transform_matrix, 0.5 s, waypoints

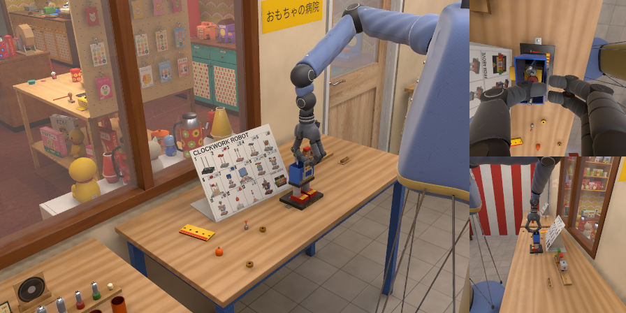R 552 -227 178, -5 1 -100, -95 30 5, 0, tips 0 -13 158, 15 10 160, -15 10 160. Base. Camera 20 1373 1000, 43 -80 -42, -89 -46 -5
matrix: -0.302 -0.952 -0.052 0.552 -0.953 0.302 0.008 -0.227 0.008 0.052 -0.999 0.178; gripper: 0.000; thumb: 0.000 -0.013 0.158; index: 0.015 0.010 0.160; middle: -0.015 0.010 0.160
base: 0.000 0.000 0.000

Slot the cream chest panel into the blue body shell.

matrix: -0.302 -0.952 -0.058 0.552 -0.953 0.302 0.016 -0.228 0.003 0.060 -0.998 0.168; thumb: 0.000 -0.009 0.157; index: 0.015 0.006 0.158; middle: -0.015 0.006 0.158
